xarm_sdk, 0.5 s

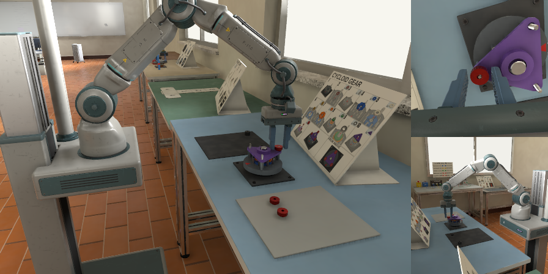R 592 -197 87, 1 0 -100, -98 17 -1, 32. Base. Camera 150 -957 441, 24 90 -36, 96 -26 -1
arm.set_servo_cartesian([592.1, -197.2, 86.6, -179.5, -0.1, -100.0])
arm.set_gripper_position(245)
base.move(0.0, 0.0, 0.0)

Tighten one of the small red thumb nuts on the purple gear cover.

arm.set_servo_cartesian([591.7, -197.5, 86.5, -179.9, -0.3, -37.1])
